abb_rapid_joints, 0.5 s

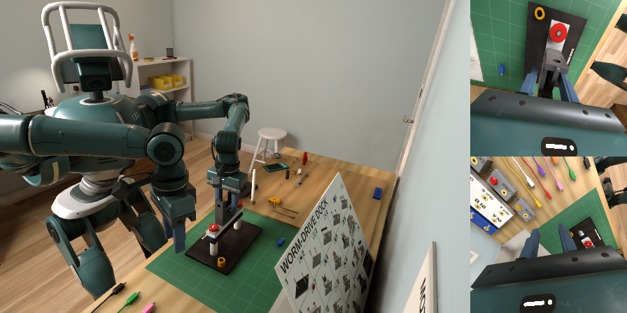R joints 126 31 -123 79 -57 85 152, 526 -202 239, 0 0 -100, -92 40 0, 38. L joints 101 24 -98 92 -80 87 -22, 473 71 138, 0 0 -100, -100 -3 0, 41. Torso joints 333. Base. Camera 859 -525 637, -47 77 -42, 85 53 3
T_ROB_R: MoveAbsJ [126.4,30.6,-123.3,79.1,-57.4,84.8,151.5], vmax, fine, tool0;
T_ROB_R: g_MoveTo 37.6;
T_ROB_L: MoveAbsJ [101.0,24.0,-97.9,91.7,-80.2,86.6,-21.7], vmax, fine, tool0;
T_ROB_L: g_MoveTo 41.0;
Set_torso [333.3];
Set_base [0.0,0.0,0.0];

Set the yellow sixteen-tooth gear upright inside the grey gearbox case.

T_ROB_L: MoveAbsJ [103.1,23.9,-96.4,90.9,-78.0,89.4,-22.1], vmax, fine, tool0;
Set_base [0.0,0.1,0.0];
